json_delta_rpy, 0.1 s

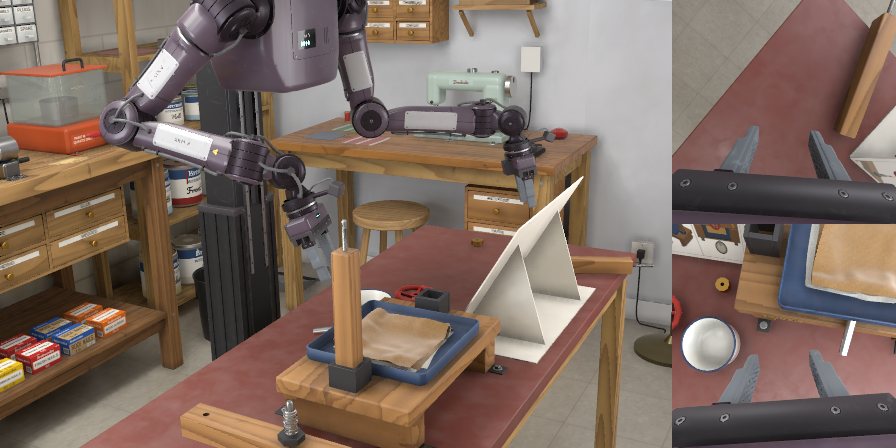R 311 -259 894, 37 9 -93, 25 -97 0, 56. L 467 455 864, 19 7 -98, 59 -81 6, 56. Base. Camera 1149 -1574 1476, -50 81 -30, 86 52 -4

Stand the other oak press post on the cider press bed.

{"right": {"position": {"x": 0.2, "y": 0.5, "z": 0.1}}, "left": {"position": {"x": -2.8, "y": 7.1, "z": -7.9}, "rotation": {"roll": -1.3, "pitch": 3.5, "yaw": 1.2}}}
